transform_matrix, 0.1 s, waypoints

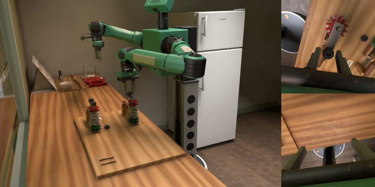R 494 -87 310, 0 0 -100, 0 -100 0, 110. L 414 350 181, -1 1 -100, 97 24 -1, 37. Base. Camera 768 1620 580, -30 -91 -30, -94 32 -4
right matrix: 1.000 0.000 -0.002 0.494 0.000 -1.000 -0.002 -0.087 -0.002 0.002 -1.000 0.310; gripper: 0.110
left matrix: -0.245 0.970 -0.013 0.414 0.970 0.245 0.011 0.350 0.014 -0.010 -1.000 0.181; gripper: 0.037
base: 0.000 0.000 0.000

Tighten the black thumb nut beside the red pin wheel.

right matrix: 1.000 0.000 -0.001 0.494 0.000 -1.000 -0.001 -0.087 -0.001 0.001 -1.000 0.310
left matrix: -0.703 0.711 -0.012 0.413 0.711 0.703 0.013 0.350 0.018 0.000 -1.000 0.181
